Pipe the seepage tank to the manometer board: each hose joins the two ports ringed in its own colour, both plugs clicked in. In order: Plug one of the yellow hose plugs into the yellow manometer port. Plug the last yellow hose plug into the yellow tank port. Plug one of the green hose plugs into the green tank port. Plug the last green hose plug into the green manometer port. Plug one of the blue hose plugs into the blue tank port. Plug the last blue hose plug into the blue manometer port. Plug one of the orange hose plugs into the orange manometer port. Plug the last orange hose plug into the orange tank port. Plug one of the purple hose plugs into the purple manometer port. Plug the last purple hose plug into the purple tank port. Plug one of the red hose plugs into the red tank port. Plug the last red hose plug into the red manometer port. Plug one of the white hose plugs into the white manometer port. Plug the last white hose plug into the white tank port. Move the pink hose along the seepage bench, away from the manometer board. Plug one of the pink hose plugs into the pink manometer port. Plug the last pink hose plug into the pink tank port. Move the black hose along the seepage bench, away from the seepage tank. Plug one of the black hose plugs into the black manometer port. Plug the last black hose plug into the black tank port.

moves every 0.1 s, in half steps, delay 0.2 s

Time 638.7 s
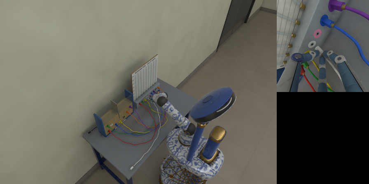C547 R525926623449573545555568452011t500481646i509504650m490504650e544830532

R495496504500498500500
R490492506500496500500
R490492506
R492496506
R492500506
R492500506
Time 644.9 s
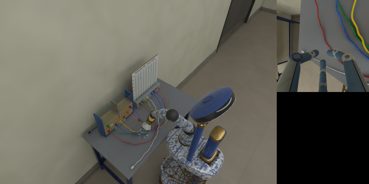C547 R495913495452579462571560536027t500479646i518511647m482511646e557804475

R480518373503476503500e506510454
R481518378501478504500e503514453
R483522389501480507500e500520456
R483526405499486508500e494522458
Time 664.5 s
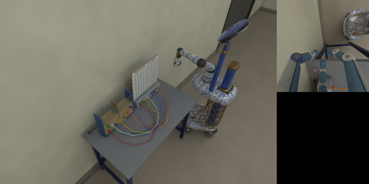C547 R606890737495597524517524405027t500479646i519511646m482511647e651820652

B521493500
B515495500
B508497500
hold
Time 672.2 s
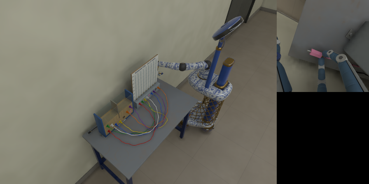C547 R538934715491599489434486426073t500387626i509501646m490501646e613857682

R508480504504492502500e508466504
R518466509508486504500
R526452509515478506500
R530442511521468506500
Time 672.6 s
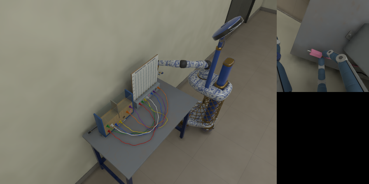C547 R539932716490599491437487423073t500387626i509501646m490501646e614850685

R527442511524464506500
R523446509524462506500
R516448507525460505500
R512448505525460505500i489496495
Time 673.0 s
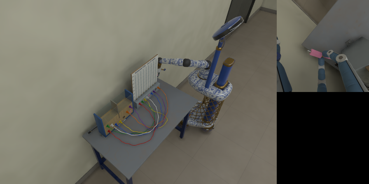C547 R545920718486599502457496410073t500387626i509501646m490501646e621840678

R508448504525462505500i487495494
R507446505524462506500i487494494
R507446505522460505500i488495494
R508446506524462504500i488496494m511500496
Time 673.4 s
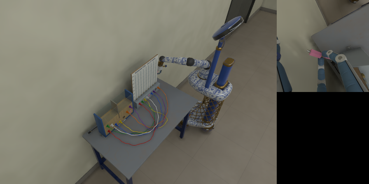C547 R547909720479597515486512402073t500387626i508499646m489499646e628832672

R507448505525462505500m511501496
R508448504524462506500
R508446506524460506500
R508446506525460505500
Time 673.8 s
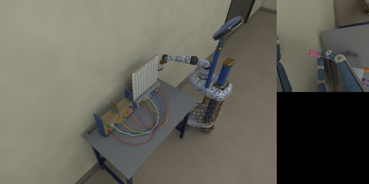C547 R548898721470592524513529405073t500387626i508499647m489499646e636825668

R508446506525462505500
R508446506524462506500
R508446506524462506500
R508446506524460506500
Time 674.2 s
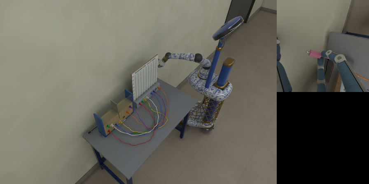C547 R550886723458586529537546419073t500387626i508499647m489499646e646816667

R508446506524462506500e546464514
R508440506525462508500
R507426505526462509500
R505412506524466514500
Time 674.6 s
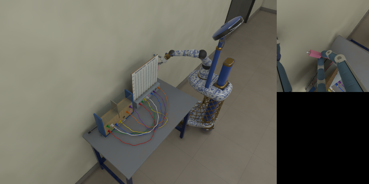C547 R551873724444577529557562446073t500387626i508499647m489499646e658805672

R504392505522472520500
R501376502521478525500e568466535
R498368501519482526500e560474531
R496366501517484527500e553478526
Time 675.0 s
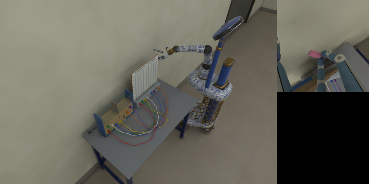C547 R552854725430566527558575468073t500387626i508499647m489499646e668799677

R497368500516486528500e545484520
R497366500517486530500e539490512
R497366500517486530500e529494510
R497364500516486528500e522496508
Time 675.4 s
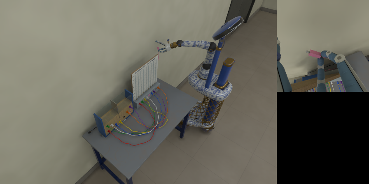C547 R551826725416548526545588485073t500387626i508499647m489499646e680794683

R497366500516486528500e514496507
R497364500516486531500e511494517
R499366498510488534500
R499368496504490533500
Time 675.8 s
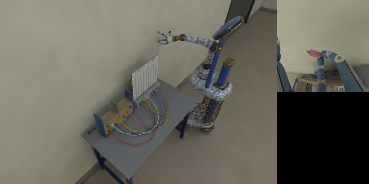C547 R550797726406526521527596501073t500387626i508499647m489499646e685793685

R501372494501492533500
R499380493500494534500
R501392492497494531500
R501404494497494528500
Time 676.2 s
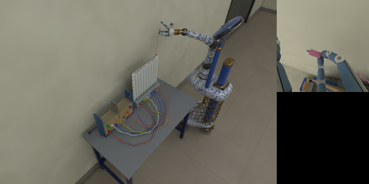C547 R550769725401504515505600505073t500387626i508499647m489499646e686791691

R501416494499496524500
R499430496498496520500e490496535
R498442494498496517500e490498532
R497448497497498515500
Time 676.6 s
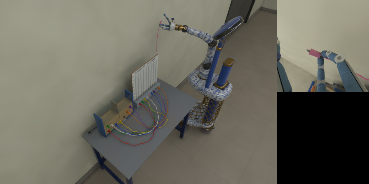C547 R550750724402486512486599504073t500387626i508499647m489499646e685790697

R497452497499498514500
R496452495499496514500
R499452498499496514500
R500452500499498514500
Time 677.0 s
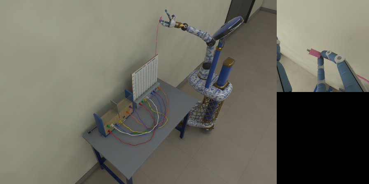C547 R549738723404476511476597503073t500387626i508499647m489499646e682790701

R503452495500498513500
R505454493500496513500
R509454489499496514500
R515456487499496514500
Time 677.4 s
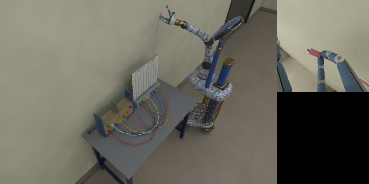C547 R550726722407465509465594502073t500387626i508499647m489499646e676791703

R523460478500494513500
R529464476501494510500
R532470473499494508500
R532474470499494508500
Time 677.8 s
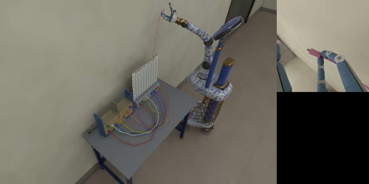C547 R555717718410457506457590500073t500387626i508499647m489499646e677790705

R535476471502492509500
R537478469502492509500
R538480468501494507500
R539480465501494507500
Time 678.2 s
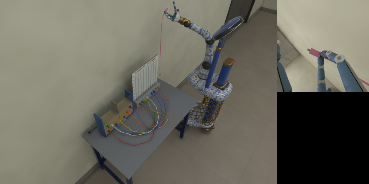C547 R561713713412453502453588499073t500387626i508499647m489499647e681790707

R538480468502492506500
R535480471502492506500e517500527
R535480471501494507500
R534480472501494507500
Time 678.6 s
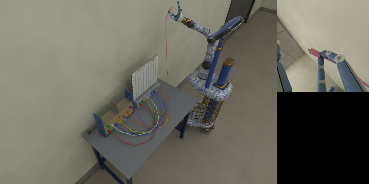C547 R569709705414448497448586497073t500387626i508499647m489499647e687789712

R531482474501494504500
R523488478501494504500
R513492487
hold
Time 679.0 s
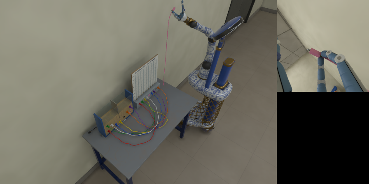C547 R575705700417445493445583495073t500387626i508499647m489499647e690789717

R501498502
hold
hold
B497501500
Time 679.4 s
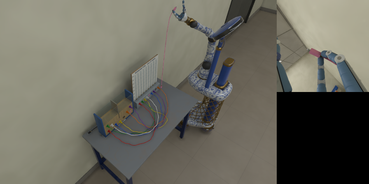C547 R576705699417444492444583495073t500387626i508499647m489499647e690789718

B490503500
B481506500
B472509500
B465511500
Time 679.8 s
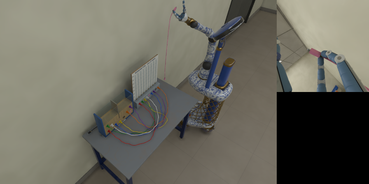C547 R577705697417444492444583495073t500387626i508499647m489499647e691789716

B459512499
B454514499
B450516500
B447517500
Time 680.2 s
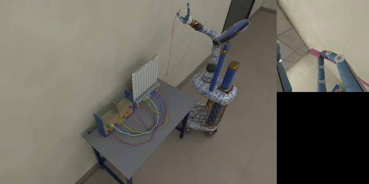C547 R586705683417444492444583495073t500387626i508499647m489499647e699789704

B447516500
B447516499
B448516499
B452515500
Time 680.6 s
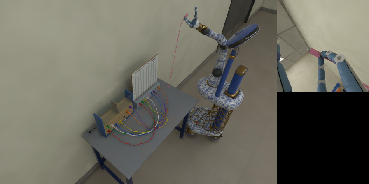C547 R598705662417444493444583495073t500387626i508499647m489499647e711789684

B456514500
B462512500
B469510500
B476507500
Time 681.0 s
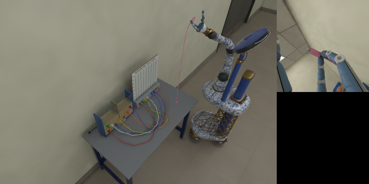C547 R609705644417444493444583495073t500387626i508499647m489499647e722789665

B485504499
B494502500
B497504500
B496509500
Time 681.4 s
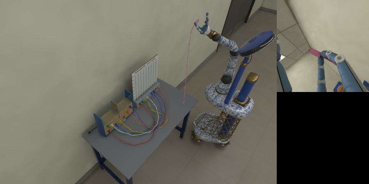C547 R615705636417444493444583495073t500387626i508499647m489499647e728789656

B493516500
B490522500
B487527500
B485531500
